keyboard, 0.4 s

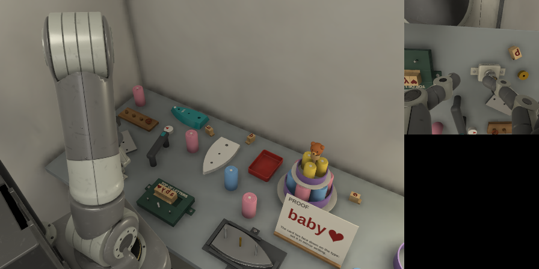R -332 872 774, -4 100 3, -82 -6 57, 36, tips 0 -31 176, 30 124 157, 0 29 178, -30 124 157. Base. Camera 996, -4 70 71, 100 5 0

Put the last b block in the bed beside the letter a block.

> a60 w22 e29
